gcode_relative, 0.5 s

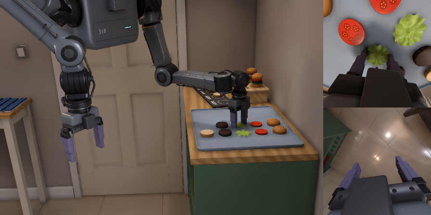R 353 -402 1045, 0 0 -100, 0 -100 0, 94. L 433 380 878, 1 0 -100, -25 -97 0, 55. Base. Camera 1095 -907 1460, -62 71 -33, 76 64 -6

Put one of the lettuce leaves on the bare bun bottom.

T2 G91 G1 X0.0 Y-0.3 Z21.5 A0.0 B0.0 C0.0 S52.8
